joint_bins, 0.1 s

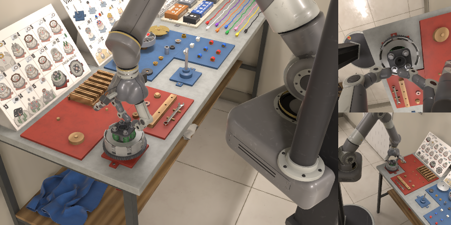R joints -29 33 6 119 -16 34 19, 444 261 111, 0 -1 -100, 98 21 0, 12, tips 0 -19 158, 30 125 157, 0 16 161, -30 125 157. Torso joints 872. Base. Camera -366 689 862, 65 -45 -61, -57 -82 1

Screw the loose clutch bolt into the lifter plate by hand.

136 130 137 127 116 131 94 20 128 128 128 128 128 128 128 128 128 128 128 128 128 128 128 128
